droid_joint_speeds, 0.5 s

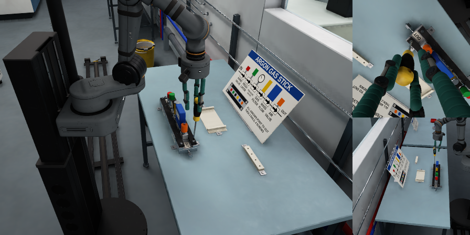R joints -24 35 0 127 -16 61 -132, 443 16 225, 1 0 -100, -97 -24 -1, 37. Torso joints 788. Base. Camera 384 -911 846, -1 81 -59, 100 1 0

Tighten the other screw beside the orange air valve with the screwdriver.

[0.00, -0.01, 0.00, 0.00, 0.00, 0.00, -0.05, 0.78, 0.000, 0.000, 0.000, 0.000]
